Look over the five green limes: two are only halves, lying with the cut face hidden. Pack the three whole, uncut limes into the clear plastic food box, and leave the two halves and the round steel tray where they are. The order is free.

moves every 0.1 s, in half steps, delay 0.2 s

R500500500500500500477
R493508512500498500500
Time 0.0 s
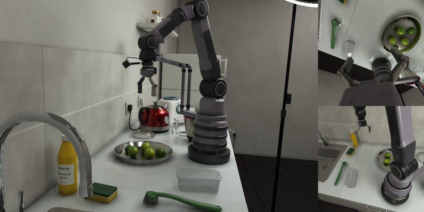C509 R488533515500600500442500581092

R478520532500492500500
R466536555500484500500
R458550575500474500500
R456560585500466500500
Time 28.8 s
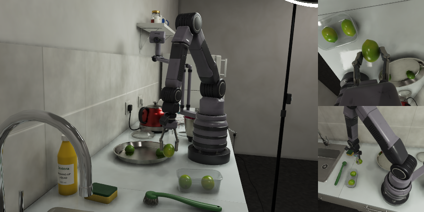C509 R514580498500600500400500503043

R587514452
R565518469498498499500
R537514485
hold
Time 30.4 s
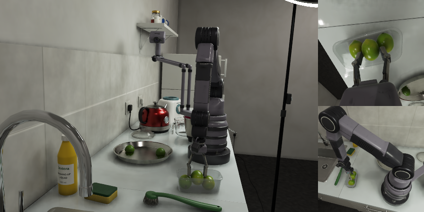C509 R537597484500600500400500499047

hold
hold
hold
R500476500
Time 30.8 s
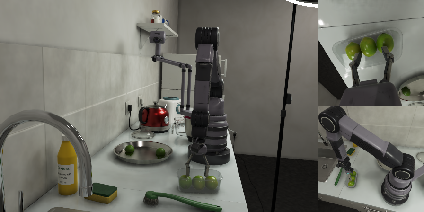C509 R537598484500600500400500499054

R500448500500500500537
R501416498
R499394497
R500402500
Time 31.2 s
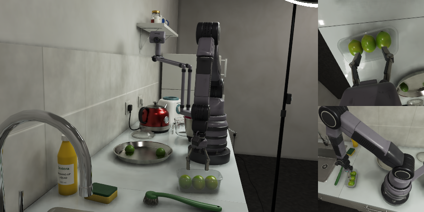C509 R537590484500600500400500499055

R500426500
R500460500
R500488500
hold
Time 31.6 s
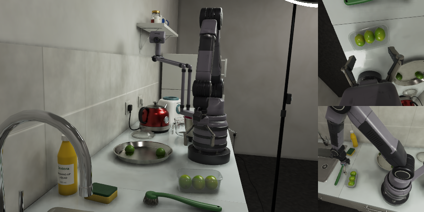C509 R537570484500600500400500499085

hold
hold
hold
hold
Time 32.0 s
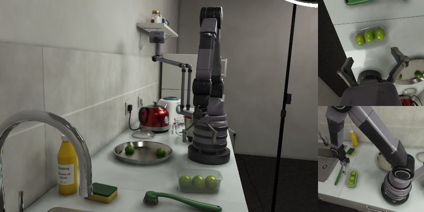C509 R537570484500600500400500499091

hold
hold
hold
hold
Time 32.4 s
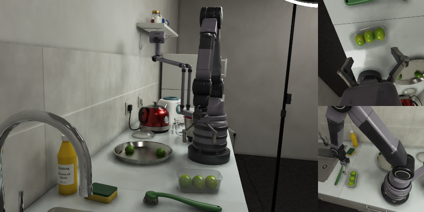C509 R537570484500600500400500499091

hold
hold
hold
hold
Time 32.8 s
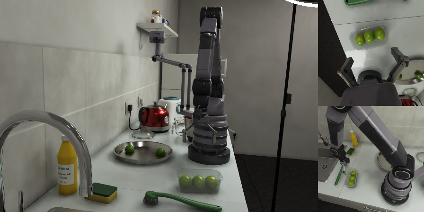C509 R537570484500600500400500499091

hold
hold
hold
hold
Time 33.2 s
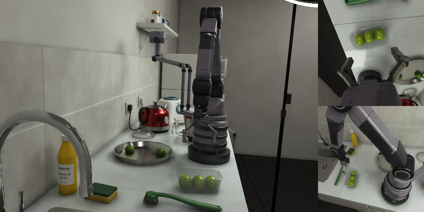C509 R537570484500600500400500499091

done
